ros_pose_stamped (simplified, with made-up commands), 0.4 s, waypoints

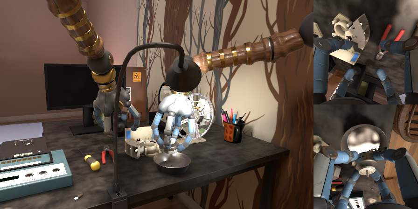R 661 -17 97, -6 19 -98, -66 73 18, 46, tips 0 -36 177, 36 1 179, -1 29 175, -33 1 177. L 826 116 132, 31 -34 -89, -68 58 -45, 94, tips 0 57 178, 57 0 179, 0 -57 179, -56 0 178. Camera 35 405 383, 85 -49 -19, -49 -87 3
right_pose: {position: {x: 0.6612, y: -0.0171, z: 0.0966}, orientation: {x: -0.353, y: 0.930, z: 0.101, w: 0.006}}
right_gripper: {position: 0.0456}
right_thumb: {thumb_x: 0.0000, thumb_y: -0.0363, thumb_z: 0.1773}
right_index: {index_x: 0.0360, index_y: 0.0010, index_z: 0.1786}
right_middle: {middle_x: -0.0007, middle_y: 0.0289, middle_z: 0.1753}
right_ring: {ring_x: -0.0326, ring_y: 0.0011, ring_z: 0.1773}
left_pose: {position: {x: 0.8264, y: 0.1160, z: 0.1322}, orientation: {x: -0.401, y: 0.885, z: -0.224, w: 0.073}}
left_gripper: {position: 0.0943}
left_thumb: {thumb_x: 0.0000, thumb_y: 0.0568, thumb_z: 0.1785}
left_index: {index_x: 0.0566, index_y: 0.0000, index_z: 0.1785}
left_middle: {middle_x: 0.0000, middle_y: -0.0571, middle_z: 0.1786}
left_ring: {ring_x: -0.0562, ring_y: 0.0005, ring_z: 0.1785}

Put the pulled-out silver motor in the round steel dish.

right_pose: {position: {x: 0.6597, y: -0.0117, z: 0.0446}, orientation: {x: -0.354, y: 0.930, z: 0.098, w: 0.008}}
right_gripper: {position: 0.0309}
right_thumb: {thumb_x: 0.0000, thumb_y: -0.0027, thumb_z: 0.1579}
right_index: {index_x: -0.0140, index_y: -0.0068, index_z: 0.1386}
right_middle: {middle_x: 0.0053, middle_y: 0.0099, middle_z: 0.1683}
right_ring: {ring_x: 0.0104, ring_y: -0.0097, ring_z: 0.1463}
left_pose: {position: {x: 0.8376, y: 0.1233, z: 0.1582}, orientation: {x: -0.409, y: 0.879, z: -0.236, w: 0.070}}
left_gripper: {position: 0.0949}
left_index: {index_x: 0.0564, index_y: 0.0001, index_z: 0.1785}
left_middle: {middle_x: 0.0000, middle_y: -0.0576, middle_z: 0.1793}
left_ring: {ring_x: -0.0561, ring_y: 0.0005, ring_z: 0.1785}
